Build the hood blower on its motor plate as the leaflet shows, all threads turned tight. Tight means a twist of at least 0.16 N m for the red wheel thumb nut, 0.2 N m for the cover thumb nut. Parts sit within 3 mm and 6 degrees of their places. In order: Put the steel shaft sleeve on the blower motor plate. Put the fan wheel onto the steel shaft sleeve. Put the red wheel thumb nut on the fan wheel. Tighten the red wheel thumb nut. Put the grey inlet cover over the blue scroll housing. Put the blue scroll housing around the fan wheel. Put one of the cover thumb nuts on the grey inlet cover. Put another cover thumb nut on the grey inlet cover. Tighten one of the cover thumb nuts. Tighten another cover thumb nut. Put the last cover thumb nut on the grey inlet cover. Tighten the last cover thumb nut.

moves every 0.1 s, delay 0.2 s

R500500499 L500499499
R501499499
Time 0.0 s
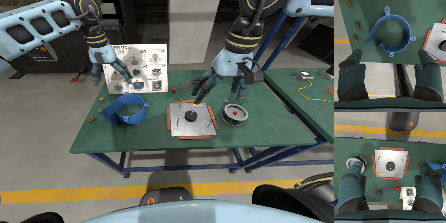C551 R535563315500600500400500490112t519434631i519566631m481566631r481434631e599512272 L442575350500600500600500510112t519566631i519434631m481434631r481566631e403531285 E494551

R505497501501500500500
R512494504502500501500e505501494
R521491508503500501500e509501488 L500500498
R531487510504500502500e513503482
R541484512506500502500e517505476
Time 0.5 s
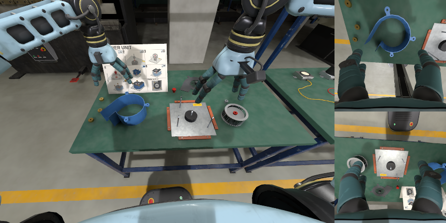C551 R537563316499600501400499490112t519434631i519566631m481566631r481434631e599512271 L442574351500600500600500510112t519566631i519434631m481434631r481566631e404531285 E494551

R550482513507500503500e521509472
R559482512507499504500e524514468
R565484509507497506500e526520467
R569488506507495507500e527527466
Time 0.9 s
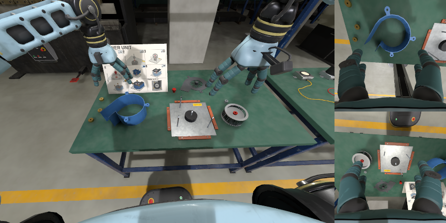C551 R551558321496600507401496490112t519434631i519566631m481566631r481434631e607515261 L442575350500600500600500510112t519566631i519434631m481434631r481566631e403531285 E494551

R569494503507492509500e527534469 L500499499
R566503500507488510500e526541474
R559512500507484510500e524547481
R548520501507479511500e520551490
